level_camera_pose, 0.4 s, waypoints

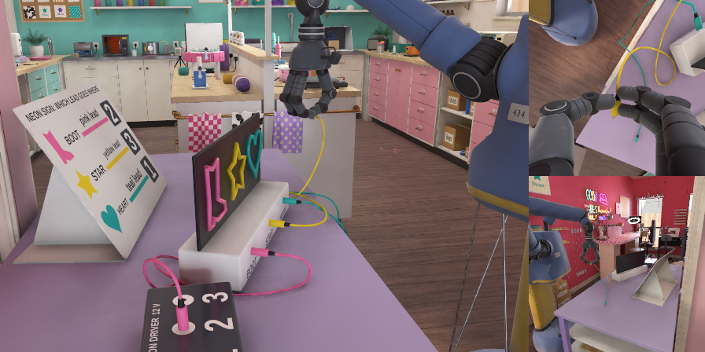R 106 220 1181, 0 100 1, -79 0 -61, 1, tips 0 -13 158, 15 10 160, -15 12 160. Base. Camera 391, 0 30 95, 100 1 0
R526555545500600501421500439001t500500500i500500500m500500500 B500500500

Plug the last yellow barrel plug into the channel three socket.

R536548527500600501461501408000t500514491i500487493m500487493
